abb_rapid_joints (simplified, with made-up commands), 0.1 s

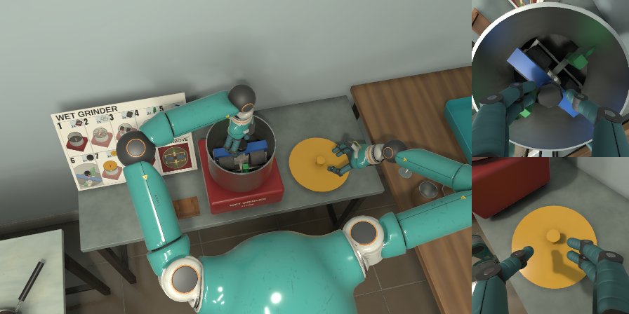R joints 109 116 -105 126 -58 28 -136, 439 -319 88, 37 51 -78, 81 -59 0, 51, tips 0 -35 145, 12 34 147, -12 34 147. L joints 141 46 -87 93 -64 88 28, 477 6 248, -1 -1 -100, 67 -74 0, 46, tips 0 32 145, 12 -31 146, -12 -31 147. Torso joints 356. Base. Camera -155 161 1402, 45 -10 -89, -19 -98 1
T_ROB_R: MoveAbsJ [108.6,116.5,-105.4,125.9,-58.4,27.6,-136.3], v10, fine, tool0;
T_ROB_R: g_MoveTo 51.4;
T_ROB_R: Set_thumb [0.0,-34.8,145.2];
T_ROB_R: Set_index [11.5,33.7,146.5];
T_ROB_R: Set_middle [-11.5,33.8,146.8];
T_ROB_L: MoveAbsJ [140.7,46.3,-87.0,93.3,-64.3,87.7,28.0], v10, fine, tool0;
T_ROB_L: g_MoveTo 45.6;
T_ROB_L: Set_thumb [0.0,32.1,145.3];
T_ROB_L: Set_index [11.5,-30.6,146.4];
T_ROB_L: Set_middle [-11.5,-30.6,146.6];
Set_torso [356.2];
Set_base [0.0,0.0,0.0];

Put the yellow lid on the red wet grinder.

T_ROB_R: MoveAbsJ [108.6,116.4,-105.4,125.8,-58.5,27.6,-136.3], v10, fine, tool0;
T_ROB_R: g_MoveTo 51.3;
T_ROB_R: Set_thumb [0.0,-34.9,145.2];
T_ROB_R: Set_index [11.5,33.8,146.5];
T_ROB_R: Set_middle [-11.5,33.9,146.8];
T_ROB_L: MoveAbsJ [143.6,46.3,-91.2,93.1,-61.7,85.3,53.2], v200, fine, tool0;
T_ROB_L: g_MoveTo 44.0;
T_ROB_L: Set_thumb [0.0,30.1,145.3];
T_ROB_L: Set_index [11.5,-28.6,146.4];
T_ROB_L: Set_middle [-11.5,-28.6,146.6];
